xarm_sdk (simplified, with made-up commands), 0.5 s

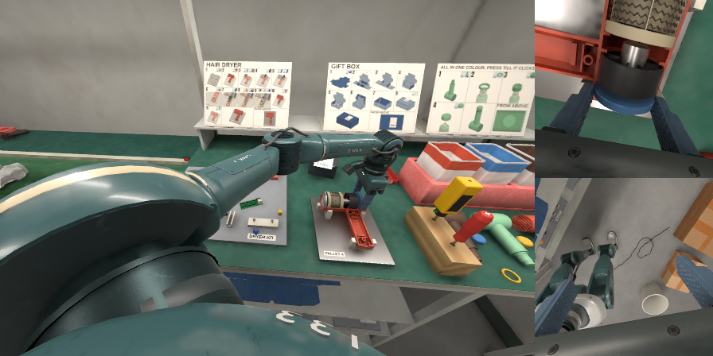R 281 -307 374, 0 0 -100, 0 -100 0, 110. L 617 163 78, 0 0 -100, 74 68 0, 63. Base. Head 47 39. Camera 88 63 520, 53 57 -63, 73 -68 0
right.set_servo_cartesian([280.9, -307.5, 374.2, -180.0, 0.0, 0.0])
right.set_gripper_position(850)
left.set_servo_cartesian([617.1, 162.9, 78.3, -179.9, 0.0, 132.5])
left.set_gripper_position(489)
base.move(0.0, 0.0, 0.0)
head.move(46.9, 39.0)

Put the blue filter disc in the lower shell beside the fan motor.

right.set_servo_cartesian([281.0, -307.5, 374.1, -180.0, 0.0, 0.0])
left.set_servo_cartesian([617.1, 162.9, 71.3, -180.0, -0.1, 132.4])
left.set_gripper_position(412)
base.move(-0.1, 0.0, 0.0)
